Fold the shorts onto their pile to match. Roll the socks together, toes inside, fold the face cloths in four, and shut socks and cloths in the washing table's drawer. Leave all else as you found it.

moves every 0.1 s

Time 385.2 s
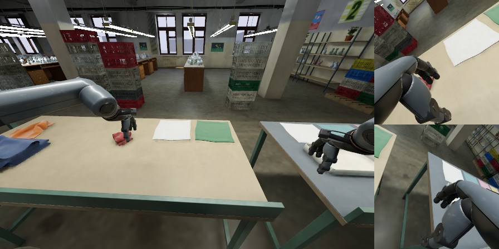C532 R617584326500600500552500585070t517504623i527590625m506590624r484590621e627531224 L439584365500600500513500401066t517495623i527412625m506412624r484412621e386530269 E512532

B460502437
B458503434
B456503429
R500499499 B453504426
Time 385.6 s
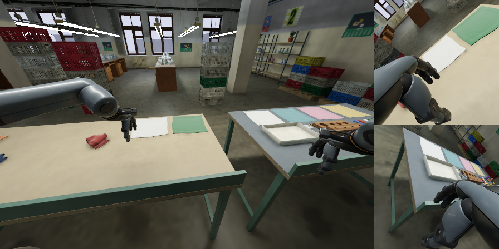C532 R618584326500600500552500585070t517504623i527590625m506590624r484590621e627531225 L439584365500600500513500401066t517495623i527412625m506412624r484412621e385530269 E512532

B451504425
L500499499 B449504422
B448504421
B448504418
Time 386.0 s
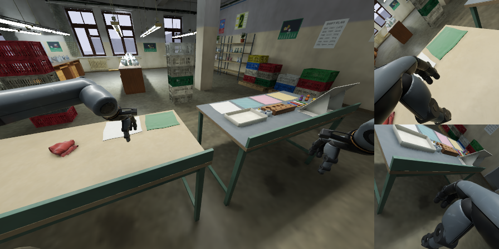C532 R618584326500600500552500585070t517504623i527590625m506590624r484590621e627531226 L439583365500600500513500401066t517495623i527412625m506412624r484412621e385530269 E512532

B447505417
B447505417
B447505419
B447504420
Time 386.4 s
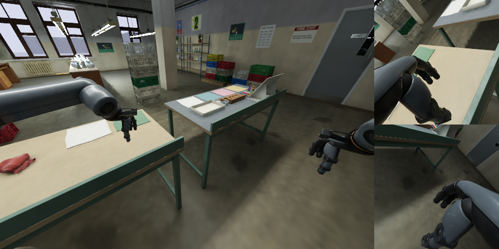C532 R618584326500600500552500585070t517504623i527590625m506590624r484590621e626531226 L439583365500600500513500401066t517495623i527412625m506412624r484412621e385530269 E512532

B448504421
B449504421
B451504422
B452504425
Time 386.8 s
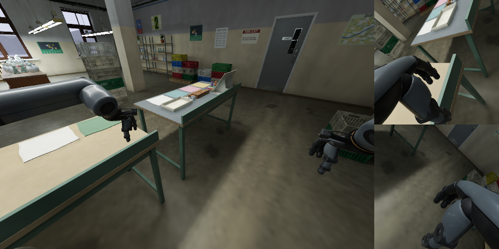C532 R618584326500600500552500585070t517504623i527590625m506590624r484590621e627531225 L439583365500600500513500401066t517495623i527412625m506412624r484412621e385530269 E512532

B454504428
B456504433
B459504437
R499500501 B462503442
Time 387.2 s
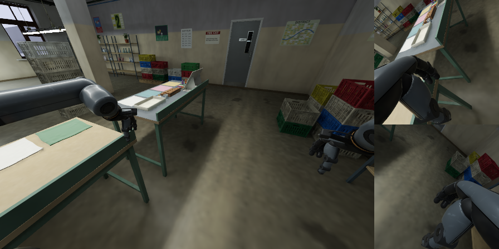C532 R618584326500600500552500585070t517504623i527590625m506590624r484590621e627531224 L439583365500600500513500401066t517495623i527412625m506412624r484412621e386530270 E512532

L499501500 B465503447
B467503452
R499500501 B471502457
L499500500 B475502465
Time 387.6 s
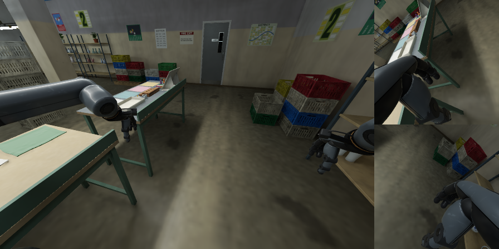C532 R618584326500600500552500585070t517504623i527590625m506590624r484590621e626531219 L439583365500600500513500401066t517495623i527412625m506412624r484412621e386530270 E512532

B478502471
B482501476
R499500501 B486501483
R499500502 L498500500 B490501487
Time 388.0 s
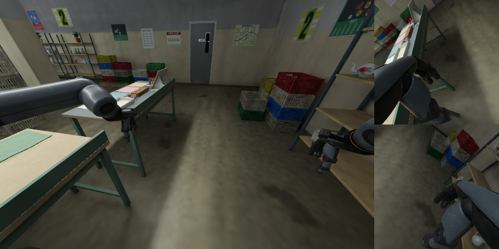C532 R617584327500600500552500585070t517504623i527590625m506590624r484590621e627531221 L439583365500600500513500401066t517495623i527412625m506412624r484412621e386530270 E512532

B494501491
hold
B502501499
B506501498
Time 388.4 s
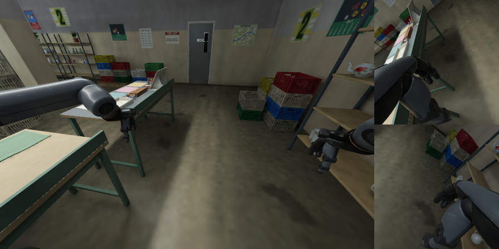C532 R617584327500600500552500585070t517504623i527590625m506590624r484590621e627531220 L438583364500600500513500401066t517495623i527412625m506412624r484412621e386530270 E512532

B509501497
B513501495
B516501494
B519501493
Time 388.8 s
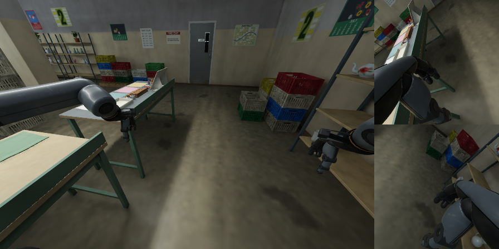C532 R617584327500600500552500585070t517504623i527590625m506590624r484590621e626531218 L438583364500600500513500401066t517495623i527412625m506412624r484412621e386530268 E512532

B523500493
B527500492
B529500491
B532500491
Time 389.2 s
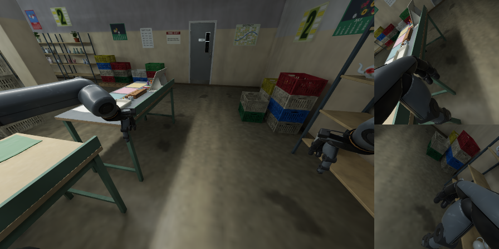C532 R617584327500600500552500585070t517504623i527590625m506590624r484590621e626531218 L438584364500600500513500401066t517495623i527412625m506412624r484412621e386530268 E512532

B536500491
B539499490
B542499490
B545499492
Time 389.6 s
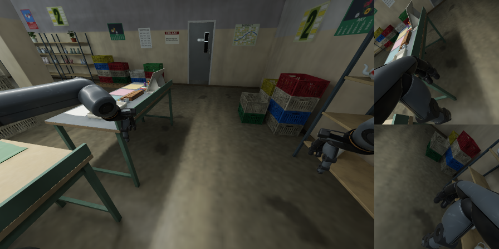C532 R617584327500600500552500585070t517504623i527590625m506590624r484590621e627531220 L438583364500600500513500401066t517495623i527412625m506412624r484412621e386530269 E512532

B548499494
B551498494
B553498495
B555498497
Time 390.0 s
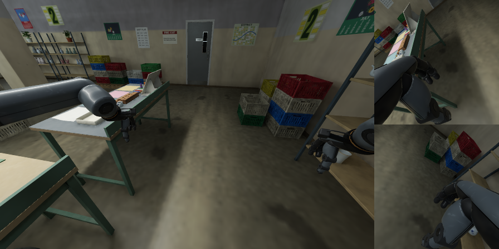C532 R617584327500600500552500585070t517504623i527590625m506590624r484590621e626531216 L438583364500600500513500401066t517495623i527412625m506412624r484412621e386530266 E512532

R500500500 B557498499
B560498499
B563498501
B564499502
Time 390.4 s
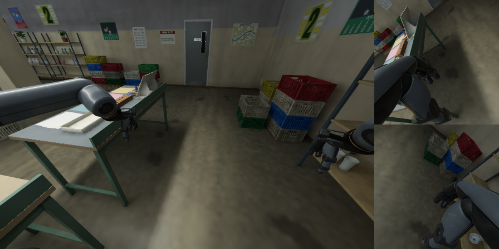C532 R617584327500600500552500585070t517504623i527590625m506590624r484590621e626531216 L438583364500600500513500401066t517495623i527412625m506412624r484412621e386530266 E512532

B566499503
L500500500 B567499503
B569499502
B570499503
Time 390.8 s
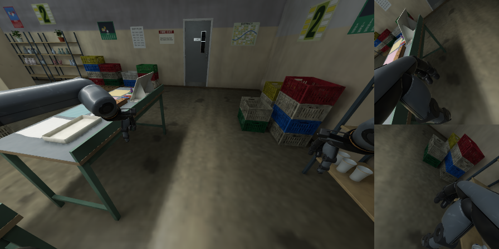C532 R617584327500600500552500585070t517504623i527590625m506590624r484590621e626531216 L438583364500600500513500401066t517495623i527412625m506412624r484412621e385530266 E512532

B572499503
B573499503
B574500502
B574500502
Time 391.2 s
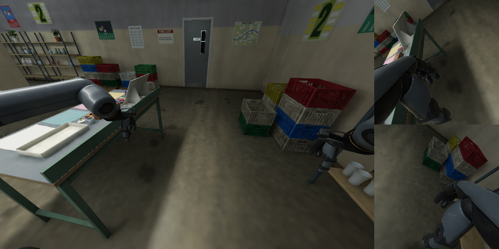C532 R617584327500600500552500585070t517504623i527590625m506590624r484590621e626531215 L438584364500600500513500401066t517495623i527412625m506412624r484412621e385530265 E512532

B575500501
B575500501
B575500501
B575500500
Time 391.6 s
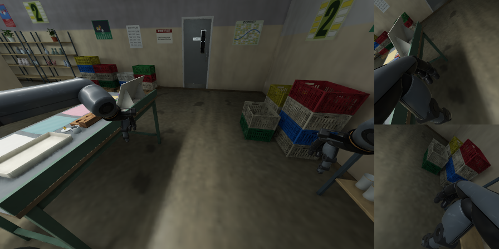C532 R617584327500600500552500585070t517504623i527590625m506590624r484590621e627531219 L438584364500600500513500401066t517495623i527412625m506412624r484412621e386530269 E512532

B576500500
B576500500
B575500500
B574500500
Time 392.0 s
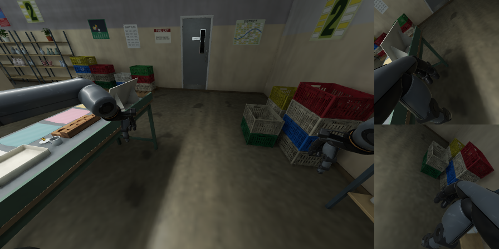C532 R617584326500600500552500585070t517504623i527590625m506590624r484590621e626531215 L438584364500600500513500401066t517495623i527412625m506412624r484412621e385530265 E512532

B573500501
B572500501
B571500500
B570500500
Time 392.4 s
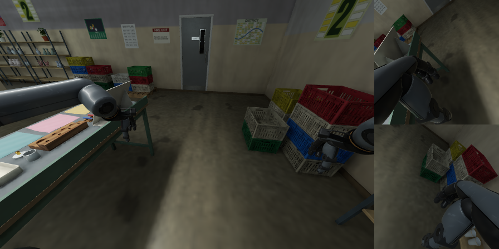C532 R617584327500600500552500585070t517504623i527590625m506590624r484590621e626531215 L438584364500600500513500401066t517495623i527412625m506412624r484412621e385530266 E512532

B569500500
B567500500
B565500500
B564500500
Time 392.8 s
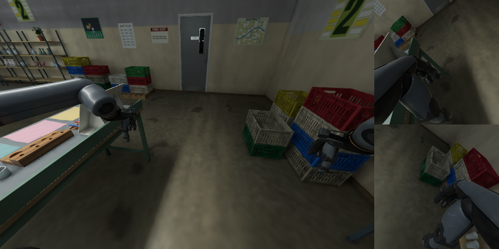C532 R617584327500600500552500585070t517504623i527590625m506590624r484590621e626531216 L438584364500600500513500401066t517495623i527412625m506412624r484412621e385530266 E512532

B562500500
B559500500
B557500500
B555500500
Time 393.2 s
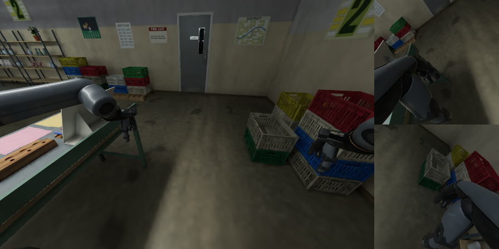C532 R617584327500600500552500585070t517504623i527590625m506590624r484590621e626531216 L438584364500600500513500401066t517495623i527412625m506412624r484412621e386530266 E512532

B552500500
B550500500
B547500500
B544500500
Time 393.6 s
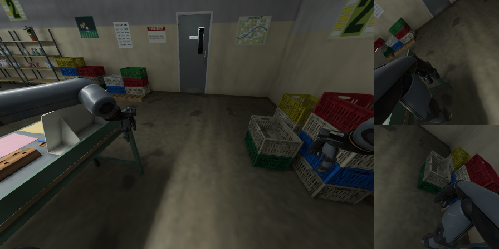C532 R617584326500600500552500585070t517504623i527590625m506590624r484590621e626531217 L438584364500600500513500401066t517495623i527412625m506412624r484412621e386530267 E512532

B541500500
B538500500
B535500500
B532500500
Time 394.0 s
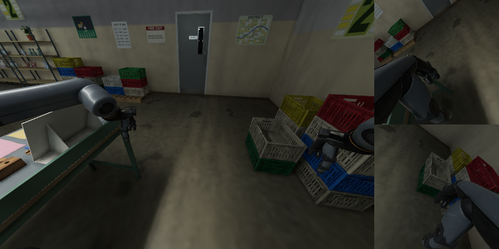C532 R617584326500600500552500585070t517504623i527590625m506590624r484590621e626531217 L438584364500600500513500401066t517495623i527412625m506412624r484412621e386530267 E512532

B529500500
B526500500
B522500500
B518500500
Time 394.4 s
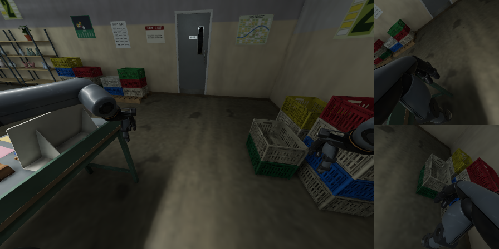C532 R617584326500600500552500585070t517504623i527590625m506590624r484590621e626531218 L438584364500600500513500401066t517495623i527412625m506412624r484412621e386530268 E512532

B515500500
B512500500
B508500499
B505500499
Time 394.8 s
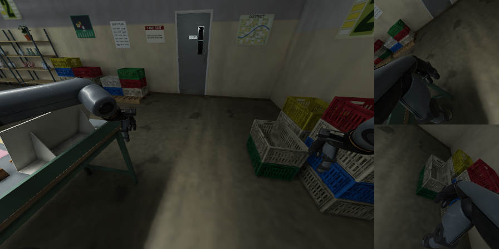C532 R617584326500600500552500585070t517504623i527590625m506590624r484590621e626531219 L438584364500600500513500401066t517495623i527412625m506412624r484412621e386530269 E512532

hold
hold
hold
hold
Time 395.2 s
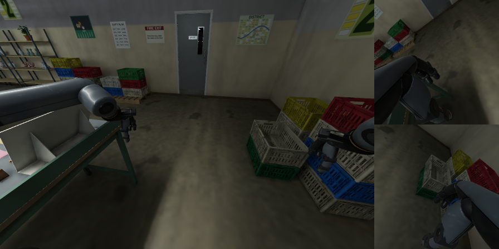C532 R617584327500600500552500585070t517504623i527590625m506590624r484590621e627531219 L438584364500600500513500401066t517495623i527412625m506412624r484412621e386530269 E512532

hold
hold
B502500500
B505500500
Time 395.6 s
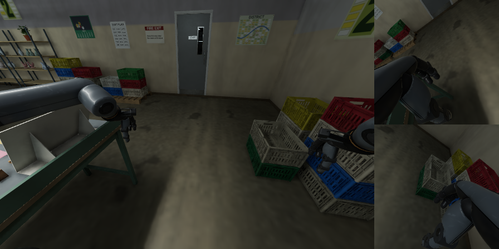C532 R617584327500600500552500585070t517504623i527590625m506590624r484590621e627531220 L438583364500600500513500401066t517495623i527412625m506412624r484412621e386530270 E512532

B510500500
B515500501
B520500501
B524500501
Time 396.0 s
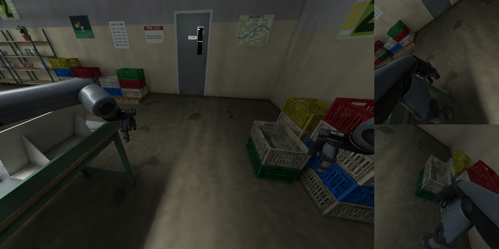C532 R617584327500600500552500585070t517504623i527590625m506590624r484590621e626531218 L438583364500600500513500401066t517495623i527412625m506412624r484412621e386530268 E512532

B528500501
B532500501
B537500501
B541500501
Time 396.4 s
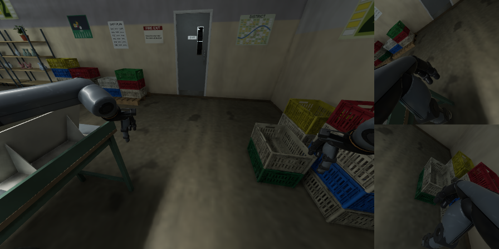C532 R617584327500600500552500585070t517504623i527590625m506590624r484590621e626531217 L438583365500600500513500401066t517495623i527412625m506412624r484412621e386530268 E512532

B544500501
B548500500
B551500500
B554500500
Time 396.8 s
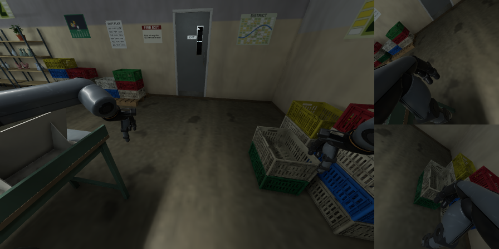C532 R617584327500600500552500585070t517504623i527590625m506590624r484590621e626531217 L438583364500600500513500401066t517495623i527412625m506412624r484412621e386530267 E512532

B558500500
B561500500
B563500500
B565500500
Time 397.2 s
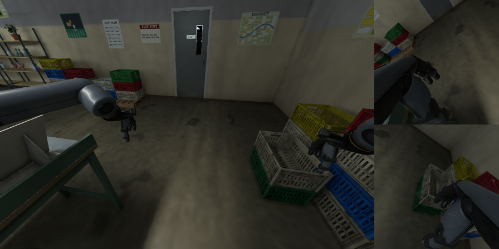C532 R617584327500600500552500585070t517504623i527590625m506590624r484590621e626531216 L438584364500600500513500401066t517495623i527412625m506412624r484412621e385530266 E512532

B568500500
B570500500
B571500501
B572500501
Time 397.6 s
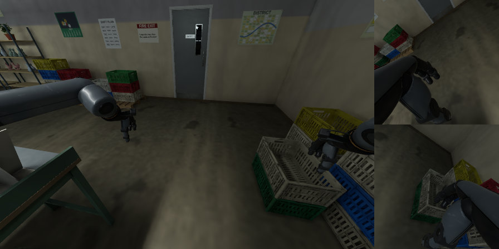C532 R617584327500600500552500585070t517504623i527590625m506590624r484590621e626531215 L438584364500600500513500401066t517495623i527412625m506412624r484412621e385530265 E512532

B573500500
B573500500
B574500500
B574500500
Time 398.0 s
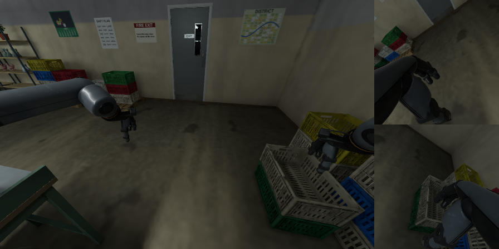C532 R617584327500600500552500585070t517504623i527590625m506590624r484590621e626531215 L438584364500600500513500401066t517495623i527412625m506412624r484412621e385530265 E512532

B574500500
B574500500
B573500501
B572500501
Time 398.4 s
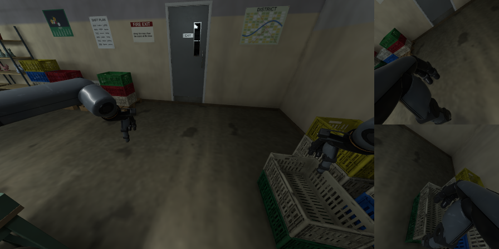C532 R617584327500600500552500585070t517504623i527590625m506590624r484590621e626531215 L438584364500600500513500401066t517495623i527412625m506412624r484412621e385530265 E512532

B571500500
B569500500
B567500500
B565500500
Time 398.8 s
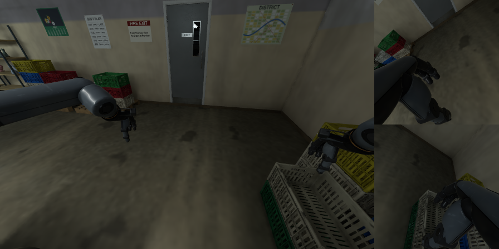C532 R617584327500600500552500585070t517504623i527590625m506590624r484590621e626531216 L438584364500600500513500401066t517495623i527412625m506412624r484412621e385530266 E512532

B563500500
B560500500
B557500500
B554500500
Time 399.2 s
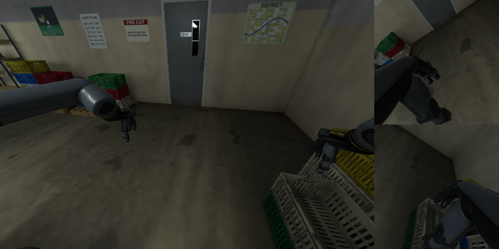C532 R617584326500600500552500585070t517504623i527590625m506590624r484590621e626531219 L438584364500600500513500401066t517495623i527412625m506412624r484412621e386530269 E512532

B551500501
B548500501
B544500500
B540500500
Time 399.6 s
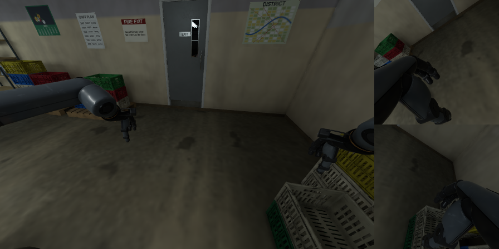C532 R617584326500600500552500585070t517504623i527590625m506590624r484590621e626531217 L438584364500600500513500401066t517495623i527412625m506412624r484412621e386530267 E512532

B536500500
B532500500
B527500500
B523500500
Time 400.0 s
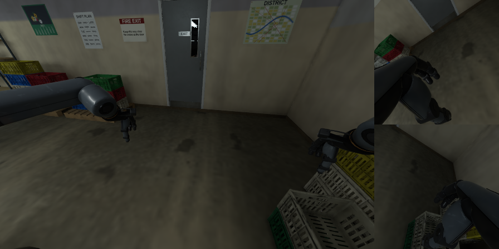C532 R617584326500600500552500585070t517504623i527590625m506590624r484590621e626531218 L438584364500600500513500401066t517495623i527412625m506412624r484412621e386530268 E512532

B519500500
B514500500
B509500500
B505500500
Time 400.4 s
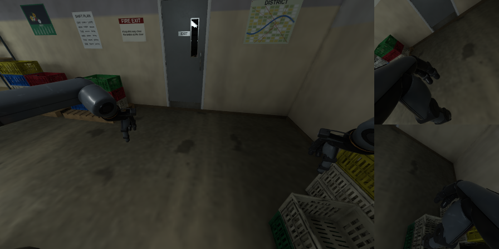C532 R617584326500600500552500585070t517504623i527590625m506590624r484590621e626531219 L438584364500600500513500401066t517495623i527412625m506412624r484412621e386530269 E512532

B503500500
B504500503
B508500507
B514501513
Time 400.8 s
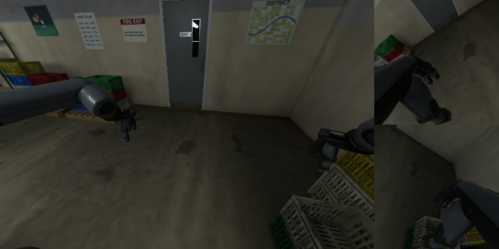C532 R617584327500600500552500585070t517504623i527590625m506590624r484590621e626531219 L438583365500600500513500401066t517495623i527412625m506412624r484412621e386530270 E512532

B519501517
B523501520
B527501522
B532501526
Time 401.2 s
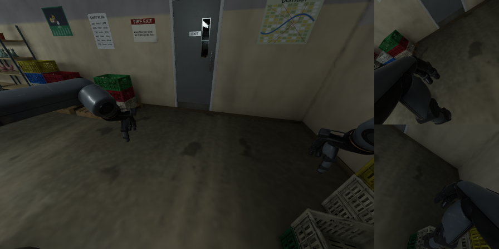C532 R617584327500600500552500585070t517504623i527590625m506590624r484590621e626531217 L438583365500600500513500401066t517495623i527412625m506412624r484412621e386530269 E512532

R499500501 L499500500 B536501530
B540502534
B544502538
B548502539
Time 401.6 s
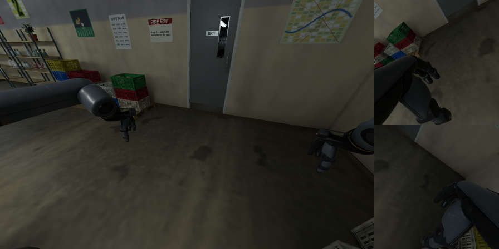C532 R617584327500600500552500585070t517504623i527590625m506590624r484590621e626531215 L438583364500600500513500401066t517495623i527412625m506412624r484412621e386530268 E512532

R500500501 B551502541
B555503546
B558503549
B560503550
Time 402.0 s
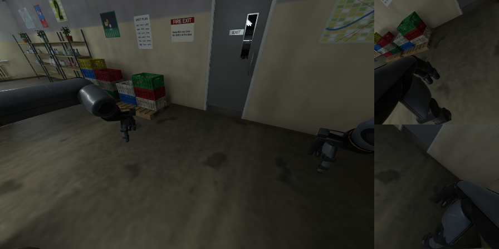C532 R617584327500600500552500585070t517504623i527590625m506590624r484590621e626531214 L438583364500600500513500401066t517495623i527412625m506412624r484412621e386530268 E512532

B563503551
B566504555
B567504557
R499500501 B569504558
